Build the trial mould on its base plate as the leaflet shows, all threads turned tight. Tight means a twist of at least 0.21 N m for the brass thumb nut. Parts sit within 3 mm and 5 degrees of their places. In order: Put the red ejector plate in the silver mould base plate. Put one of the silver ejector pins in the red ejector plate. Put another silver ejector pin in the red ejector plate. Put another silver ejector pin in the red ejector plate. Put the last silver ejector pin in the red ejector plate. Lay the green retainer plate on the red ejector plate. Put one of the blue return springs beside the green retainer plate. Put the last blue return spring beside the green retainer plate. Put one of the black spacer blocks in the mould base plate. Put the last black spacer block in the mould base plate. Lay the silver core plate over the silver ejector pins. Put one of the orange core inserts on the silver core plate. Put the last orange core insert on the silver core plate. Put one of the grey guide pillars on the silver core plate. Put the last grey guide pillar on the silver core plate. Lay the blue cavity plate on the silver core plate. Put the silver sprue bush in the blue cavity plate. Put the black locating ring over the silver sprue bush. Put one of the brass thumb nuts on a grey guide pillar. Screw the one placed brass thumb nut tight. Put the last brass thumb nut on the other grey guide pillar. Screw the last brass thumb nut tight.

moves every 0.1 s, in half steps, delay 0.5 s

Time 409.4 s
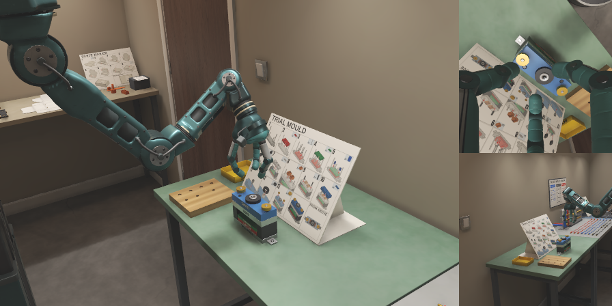C523 R507627514500600500431500573045t500469653i527516652m474515652e444601498

hold
hold
hold
hold
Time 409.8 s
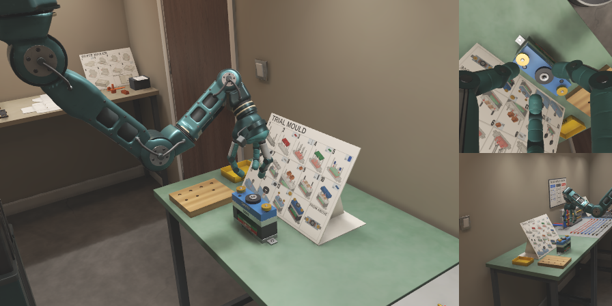C523 R507627514500600500431500573045t500469653i527516652m474515652e444601498

hold
hold
hold
hold
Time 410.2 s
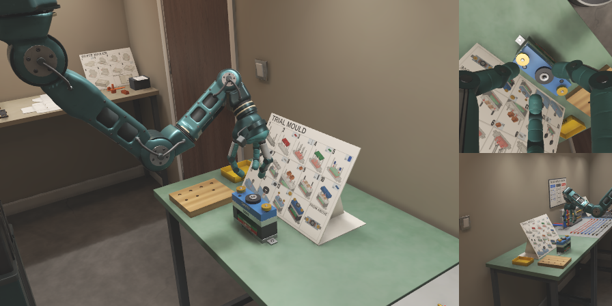C523 R507627514500600500431500573045t500469653i527516652m474515652e444601498

done
